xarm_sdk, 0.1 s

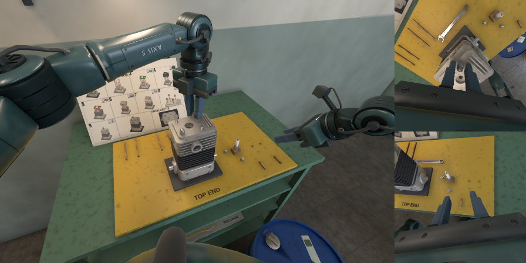R 450 -316 169, 58 33 -74, 50 -87 0, 40. L 518 -53 230, 0 0 -100, -70 -71 0, 20. Base. Head -7 41. Camera 113 -10 513, 75 -9 -66, -12 -99 0
right.set_servo_cartesian([450.3, -315.5, 168.8, 179.7, -41.9, 30.1])
right.set_gripper_position(308)
left.set_servo_cartesian([518.1, -53.0, 229.5, -179.8, 0.0, -44.6])
left.set_gripper_position(155)
base.move(0.0, 0.0, 0.0)
head.move(-7.1, 41.2)

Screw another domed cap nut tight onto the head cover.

right.set_servo_cartesian([450.4, -315.4, 168.7, 179.7, -41.9, 30.1])
left.set_servo_cartesian([518.2, -53.0, 230.5, -179.8, 0.0, -17.6])
